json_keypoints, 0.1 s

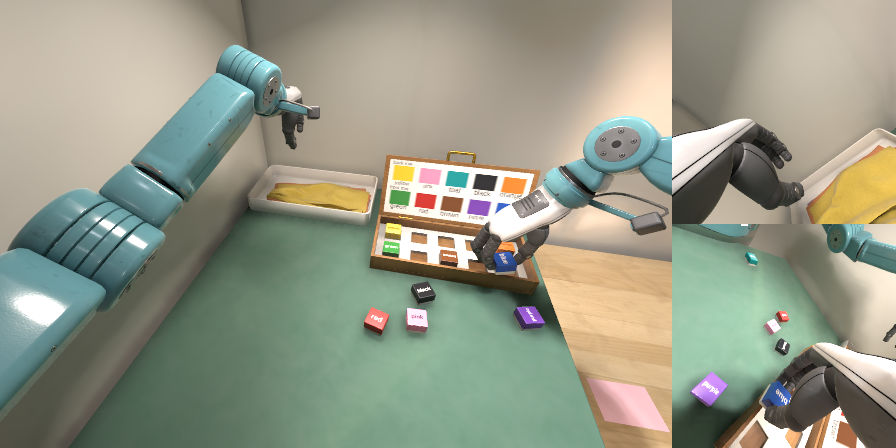R 531 -285 80, 10 -16 -98, 2 99 -16, 28, tips 15 24 125, 21 67 126, 4 67 126. L 781 87 193, 33 -4 -94, -94 10 -33, 33, tips 15 -23 124, 21 -71 125, 4 -71 125. Base. Head 0 40. Camera 174 0 461, 76 0 -64, 0 -100 0
{"right": {"points": [518.8, -265.7, 197.4, 530.1, -308.9, 83.4, 531.0, -261.3, 75.7], "thumb": [14.7, 23.8, 124.8], "index": [21.1, 67.2, 125.5], "middle": [4.3, 66.8, 125.9]}, "left": {"points": [741.6, 91.3, 306.2, 756.1, 89.5, 184.2, 805.7, 84.4, 201.6], "thumb": [15.1, -22.9, 124.3], "index": [21.5, -70.7, 125.4], "middle": [3.8, -70.8, 125.2]}, "base": [0.0, 0.0, 0.000], "head": [0.001, 0.701]}

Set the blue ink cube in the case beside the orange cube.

{"right": {"points": [539.6, -288.5, 193.4, 548.2, -327.3, 78.9, 552.3, -294.7, 73.0], "thumb": [15.2, 31.2, 122.9], "index": [21.0, 63.4, 124.8], "middle": [4.4, 63.7, 125.0]}, "left": {"points": [741.8, 91.1, 305.9, 756.2, 89.3, 183.9, 806.0, 84.1, 201.3], "thumb": [15.2, -22.7, 124.3], "index": [21.4, -70.8, 125.4], "middle": [3.8, -70.9, 125.2]}, "head": [0.003, 0.701]}
